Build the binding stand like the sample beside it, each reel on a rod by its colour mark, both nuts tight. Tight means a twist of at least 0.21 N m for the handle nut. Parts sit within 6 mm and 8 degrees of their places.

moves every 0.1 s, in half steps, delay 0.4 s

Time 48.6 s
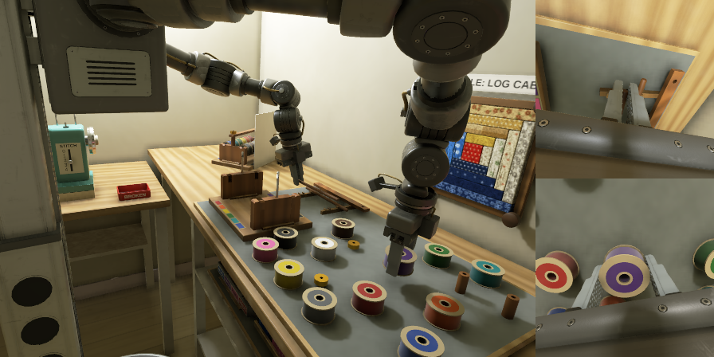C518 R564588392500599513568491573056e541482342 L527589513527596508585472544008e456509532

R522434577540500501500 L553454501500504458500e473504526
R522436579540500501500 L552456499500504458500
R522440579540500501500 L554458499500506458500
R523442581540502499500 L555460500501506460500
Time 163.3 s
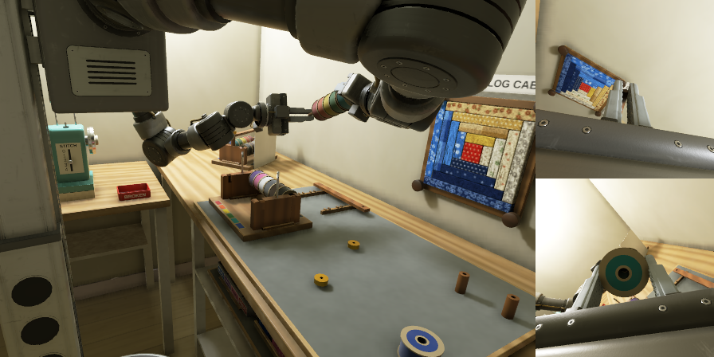C518 R543513445486502599587548511056e528491319 L530531493595500530490406532009e418561502

R486514541e519510532
R485516543
R492510532500500500520
R493506517
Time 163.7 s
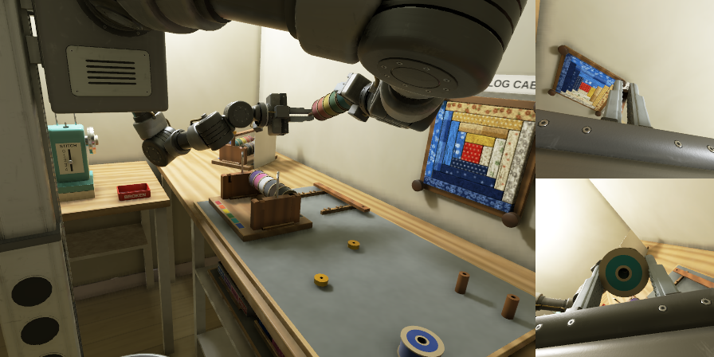C518 R543513445486503599587548511056e528491319 L530531492595500530490406532009e418561502

hold
hold
hold
hold
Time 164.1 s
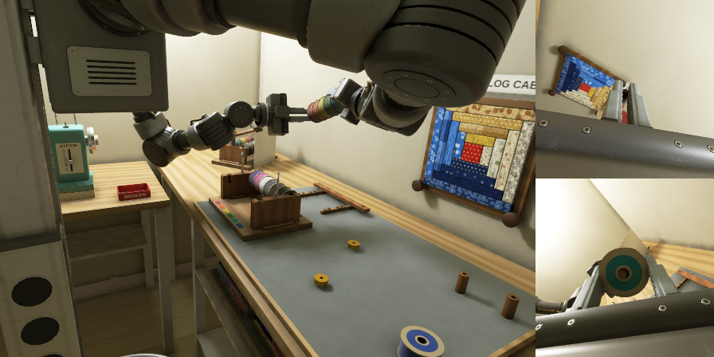C518 R541516453486502599587548511056e532493325 L530531493595500530490406532009e418561502

hold
hold
R509492470496500499500
R517490437489500499500
